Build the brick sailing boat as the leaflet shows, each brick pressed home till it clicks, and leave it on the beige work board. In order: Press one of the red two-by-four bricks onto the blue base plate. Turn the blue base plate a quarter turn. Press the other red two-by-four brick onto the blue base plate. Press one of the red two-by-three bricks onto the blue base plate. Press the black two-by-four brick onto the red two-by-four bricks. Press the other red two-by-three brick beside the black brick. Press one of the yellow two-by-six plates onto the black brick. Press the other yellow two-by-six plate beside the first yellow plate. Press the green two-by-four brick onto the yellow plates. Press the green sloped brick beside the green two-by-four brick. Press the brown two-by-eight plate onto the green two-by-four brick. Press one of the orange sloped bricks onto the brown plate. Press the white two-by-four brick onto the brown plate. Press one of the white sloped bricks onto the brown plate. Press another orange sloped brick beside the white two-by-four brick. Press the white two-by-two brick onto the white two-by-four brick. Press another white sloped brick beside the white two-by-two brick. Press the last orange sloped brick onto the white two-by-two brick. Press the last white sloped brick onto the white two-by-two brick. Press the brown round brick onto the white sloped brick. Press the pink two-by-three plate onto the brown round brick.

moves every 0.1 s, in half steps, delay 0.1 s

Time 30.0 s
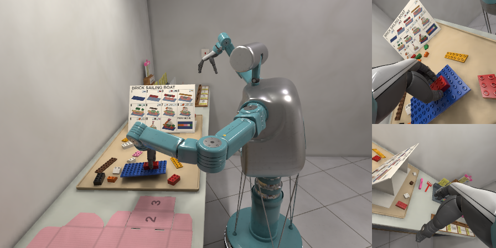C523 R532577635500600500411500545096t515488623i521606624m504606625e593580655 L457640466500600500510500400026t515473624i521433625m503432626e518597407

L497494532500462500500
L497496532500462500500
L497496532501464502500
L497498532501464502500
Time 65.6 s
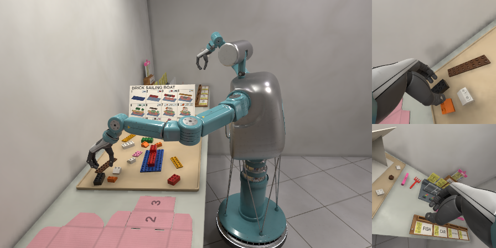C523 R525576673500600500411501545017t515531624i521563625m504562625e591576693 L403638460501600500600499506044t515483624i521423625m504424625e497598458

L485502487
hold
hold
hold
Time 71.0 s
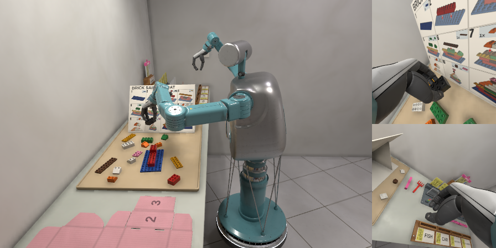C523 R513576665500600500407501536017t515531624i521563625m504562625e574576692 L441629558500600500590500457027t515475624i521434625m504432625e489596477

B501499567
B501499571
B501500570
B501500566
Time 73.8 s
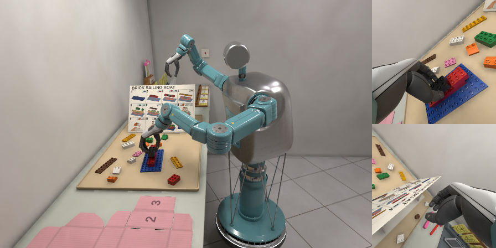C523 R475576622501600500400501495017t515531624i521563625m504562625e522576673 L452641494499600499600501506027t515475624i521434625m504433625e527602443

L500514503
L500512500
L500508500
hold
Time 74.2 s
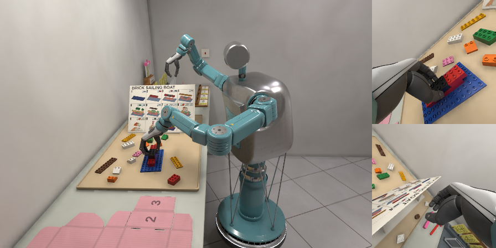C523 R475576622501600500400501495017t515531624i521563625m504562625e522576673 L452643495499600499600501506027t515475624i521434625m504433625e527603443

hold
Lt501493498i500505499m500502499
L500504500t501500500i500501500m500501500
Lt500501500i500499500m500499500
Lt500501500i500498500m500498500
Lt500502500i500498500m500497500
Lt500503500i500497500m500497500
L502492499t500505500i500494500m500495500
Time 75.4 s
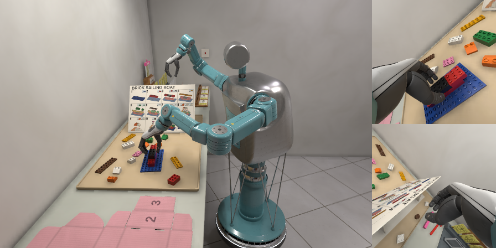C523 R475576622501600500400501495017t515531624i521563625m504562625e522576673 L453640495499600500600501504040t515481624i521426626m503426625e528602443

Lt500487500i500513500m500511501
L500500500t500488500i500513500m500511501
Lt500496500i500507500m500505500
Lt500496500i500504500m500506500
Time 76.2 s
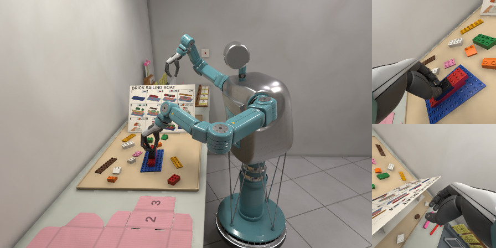C523 R475576622501600500400501495017t515531624i521563625m504562625e522576673 L453638494500600500600500503000t516460623i521447624m504443625e528601442

L500502500t500504502i500495501m500499501
L500506500
L500514500
L503526500e505506496
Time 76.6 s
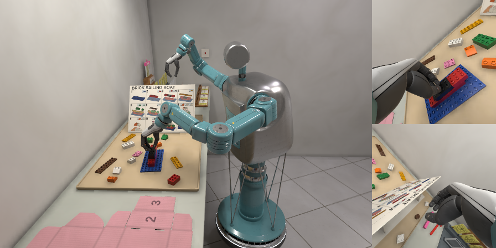C523 R475576622501600500400501495017t515531624i521563625m504562625e522576673 L453639494500600500600500503004t515462624i521444625m504443625e528602442

L504538499t500501500e506510495
L509546498
L512550499
hold
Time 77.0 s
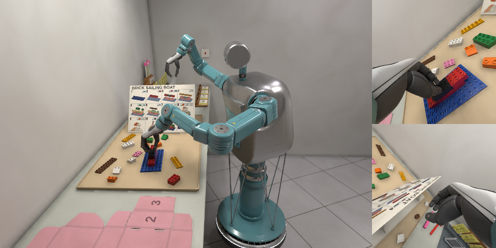C523 R475576622500600500400500495017t515531624i521563625m504562625e522576673 L453640494496600501600504503005t515464624i521444624m504444624e529602441

L509546498t500503500i501494502m500494502
L504526499t500506500i501491502m500491502
L503504500i501489502m500490502
L498484501i501490502m500490502
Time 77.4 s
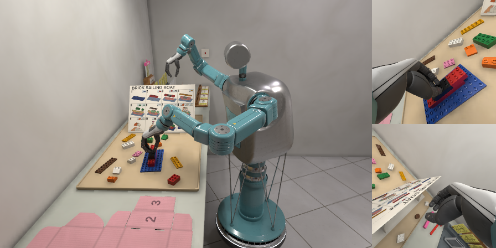C523 R475577622501600500400501495017t515531624i521563625m504562625e522576673 L453640494498600501600502503011t515467624i521442624m504441624e528602442

L497468500t500501500i501490502
L500470500t500499500i500499500m500500501
Li499503500m500504500
Li499505499m500504499
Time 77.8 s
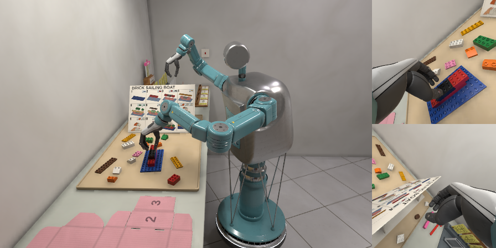C523 R475576622500600500400500495017t515531624i521563625m504562625e522576673 L453635495500600500600500503021t515469624i522433626m504434626e528600442

hold
L503500498t500503500i500499499m500498499
L512502483500504500500t500508500i500492500m500492500
L524504466500510500500t500514500i500487500m500487500
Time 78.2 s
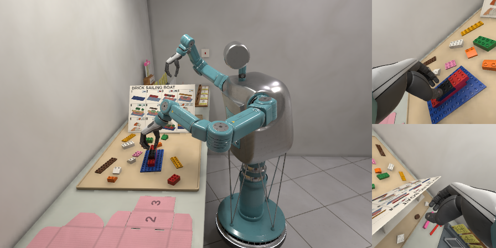C523 R475576622501600500400501495017t515531624i521563625m504562625e522576673 L453635494500600500600500503019t515470624i521436625m504436625e529600441

L539506445500520500500i500489500
L550508431500530500500
L557510420500536500500e590500436
L559508419500538500500t500501500e590494443
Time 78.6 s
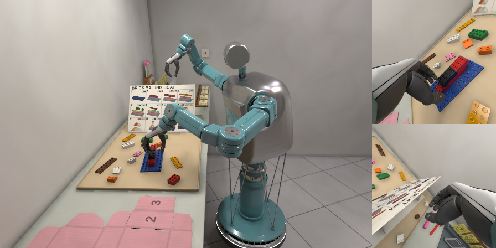C523 R475576622501600500400501495017t515531624i521563625m504562625e522576673 L462637481500600500599500485043t515482624i521424625m504424625e544601429

L561508418500540500500e592494452
L559510419500540500500
L554508423500536500500
L549508432499532498500
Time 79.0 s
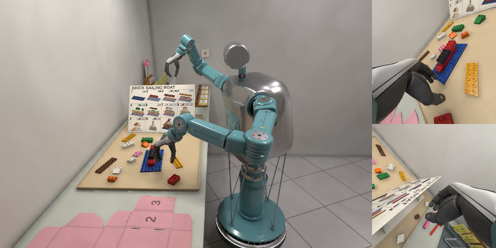C523 R475576622501600500400500495017t515531624i521563625m504562625e522576673 L475639464499600500591501458044t515483624i521424625m504424625e563600420

L538506448499524498500
L528504464500516500500
L513502480
hold
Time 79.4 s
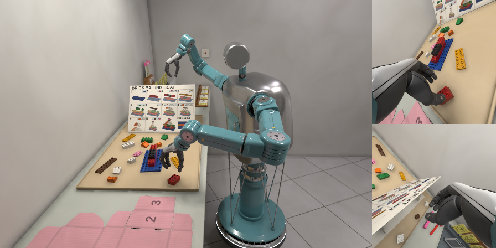C523 R475576622501600500400501495017t515531624i521563625m504562625e522576673 L483640454499600501583501444044t515483624i521424625m504424625e570599418

hold
hold
L502522499499500498500
L502542499
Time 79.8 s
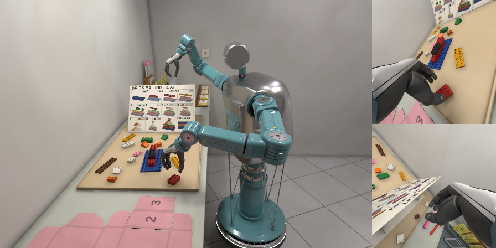C523 R475576622501600500400501495017t515531624i521563625m504562625e522576673 L483640453499600500583501444044t515483624i521424625m504424625e570600418

L502544499
L502538499t500496500i500502500m500503500
L502528499t500494500i500505500m500505500
L500520500
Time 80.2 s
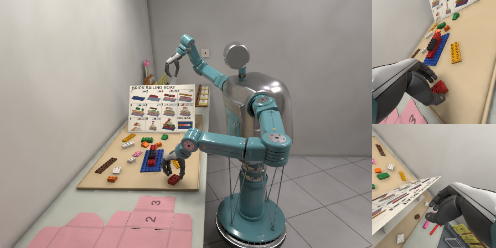C523 R475576622501600500400501495017t515531624i521563625m504562625e522576673 L483649453500600500583500444041t515481625i521425625m504425625e570602418

L500510500t500495500i500504500m500505500
Lt500496500i500504500m500505500
Lt500496500i500504500m500505500
L500500500t500495500i500504500m500505500
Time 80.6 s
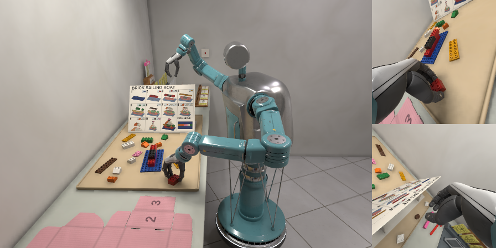C523 R475576622501600500400501495017t515531624i521563625m504562625e522576673 L483651453500600500583500444030t515476625i521430625m504431625e570602418

Lt500500499i500502500m500499500
Lt500494498i500502499m500502499
Lt501489497i500505498m500504498
L500498500t501484496i500508498m500506498
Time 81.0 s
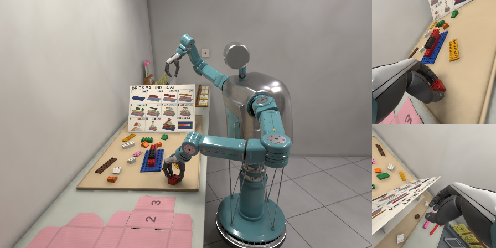C523 R475576622501600500400501495017t515531624i521563625m504562625e522576673 L483651453500600500583500444029t515475624i521432625m504432625e570602418

L495478504500494500500
L489456511500488500500t501486497
L470452530502478499500
L449460549502468499500t501487497e443492514
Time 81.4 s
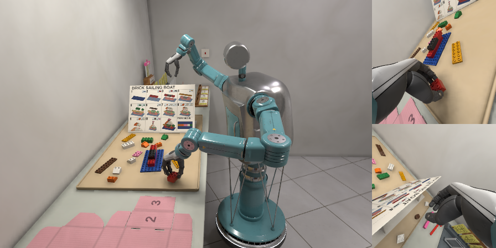C523 R475576622501600500400501495017t515531624i521563625m504562625e522576673 L481645455500600500586500450027t515474624i521432625m504432625e567601419

L435470560500462500500
L435478563498462501500
L435484563500462500500
L435486563500462500500
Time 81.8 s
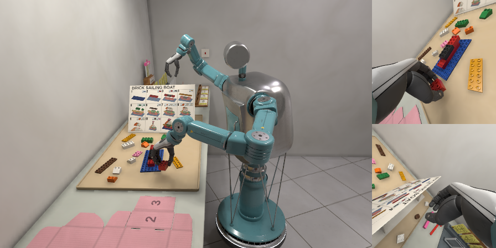C523 R475577622501600500400501495017t515531624i521563625m504562625e522576673 L468639468500600500597500474027t515474624i521432625m504432625e550601425

L440488559500464500500
L448488550500470500500
L461492538500478500500
L472494526500486500500
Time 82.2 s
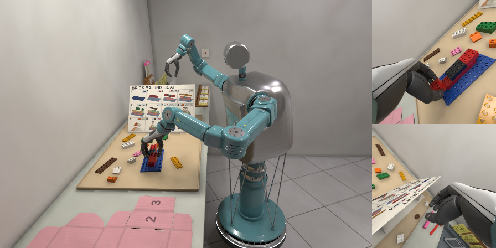C523 R475576622501600500400501495017t515531624i521563625m504562625e522576673 L456636479501600500600499499027t515474624i521432625m504432625e535600435

L485498514
hold
L500500500500500503500
hold
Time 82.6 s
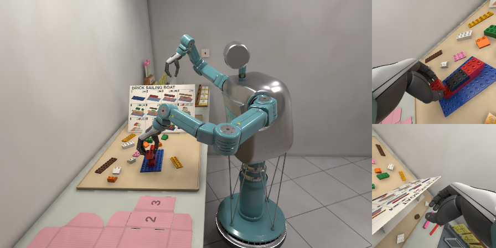C523 R475576622501600500400501495017t515531624i521563625m504562625e522576673 L453636482501600500600499503027t515474624i521432625m504432625e533600437

hold
L503508500501502502500e505498494
L503518500501504504500
L502526499
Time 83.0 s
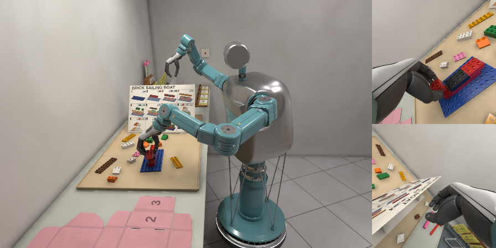C523 R475577622501600500400501495017t515531624i521563625m504562625e522576673 L453637482499600500600501502027t515474624i521432625m504432625e534600436

L500528500
L500524503
L500518503
L500516503
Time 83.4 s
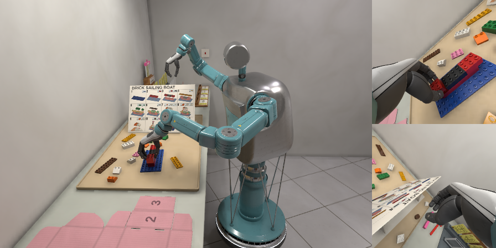C523 R475576622501600500400501495017t515531624i521563625m504562625e522576673 L453642482498600500600502501027t515474624i521432625m504432625e535603436

L500512503
L500506500
hold
hold
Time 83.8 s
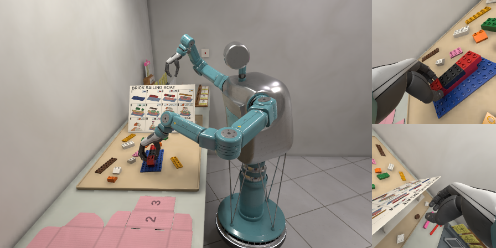C523 R475576622501600500400501495017t515531624i521563625m504562625e522576673 L453644482498600500600502501027t515474624i521432625m504432625e535604436

L502518499t502477493i499515496m500509497
L504530499t504465486i499523492m501513495
L504534499t504462484i499525491m501514495
L504534499t504462483i499525490
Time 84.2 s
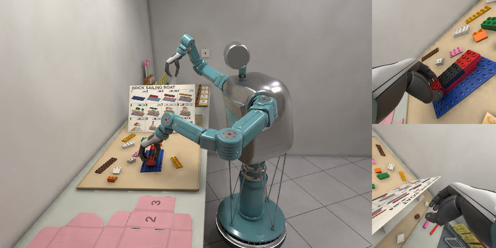C523 R475576622500600500400500495017t515531624i521563625m504562625e522576673 L453645482496600500600504501025t515473624i522433625m505433625e535605435

L504536499m500514495
L504532499499500496500t504462483
L502518499i498525491
L499504498
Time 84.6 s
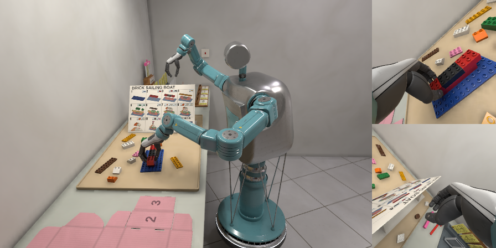C523 R475577622501600500400501495017t515531624i521563625m504562625e522576673 L453645482496600500600504502025t515472624i521433625m504432625e535605436

L497498500
L499494498
L499494498
hold
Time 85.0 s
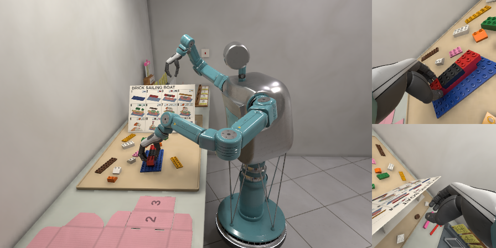C523 R475576622501600500400501495017t515531624i521563625m504562625e522576673 L453644482498600500600502502025t515473624i520433625m504432625e535604436

hold
hold
L500502500t503470489i500519494m500511497
L501506502t501489497i500507498m500504499
Lt500501500i500499500m500499500
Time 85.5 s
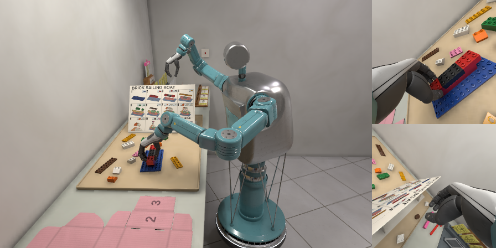C523 R475576622501600500400501495017t515531624i521563625m504562625e522576673 L453645482498600500600502502026t515473624i521432625m504432625e535604436

L500500500t500501500
L500484500t500501500i500498500m500498500
L500464500t500502500i500498500m500498500e497478500
L500448500t500506500i500494500m500494500e496470501
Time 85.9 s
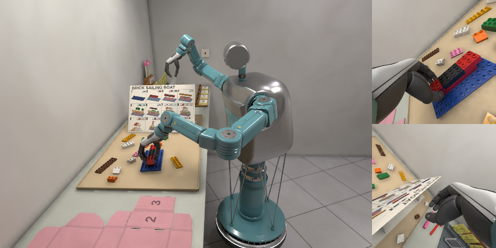C523 R475576622501600500400501495017t515531624i521563625m504562625e522576673 L453641482498600500600502502031t515476624i521430625m504430625e535602436

L500446500t500507500
L500466500t500505500i500497500m500497500
Lt500501500
hold
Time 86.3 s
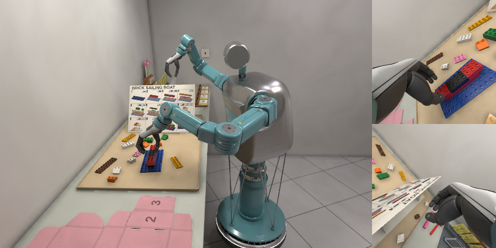C523 R475577622501600500400501495017t515531624i521563625m504562625e522576673 L453634482498600500600502502041t515481624i521425625m504425625e534599436

L500500500
hold
Lt500503501i500496501m500505498
Lt500513502i498486502m501517487
Lt500523501i496476500m502530467
Lt500527498i495475497m502525458
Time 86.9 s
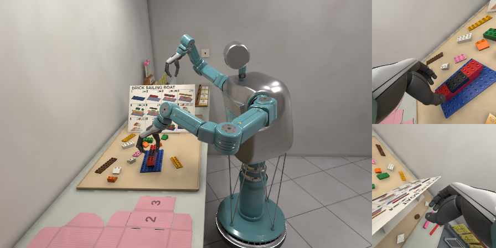C523 R475576622501600500400501495017t515531624i521563625m504562625e522576673 L453634482498600500600502502050t515493626i519411627m505444612e534599436

Lt501520497i497483497m502513464
Lm501502484
Li499497499m500501494
Lm500500496
